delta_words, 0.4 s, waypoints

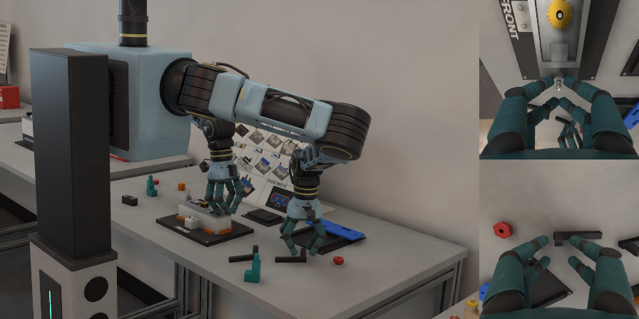R 176 572 1380, 0 100 0, -100 0 -8, 29, tips 19 -23 131, 19 23 130, -19 22 131, -19 -22 130. L -17 521 1508, 12 98 -13, 74 0 67, 11, tips 19 13 130, 19 -14 131, -19 -7 129, -19 7 129. Base. Camera 1422, 1 25 97, 100 -4 0

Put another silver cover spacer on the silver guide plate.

R down 1 tipaway 0 close 18t500512498i500485497m500485497r500515497 L up 1 tipaway 0 open 2t500502500i500498500m500497500r500503500 B500500500
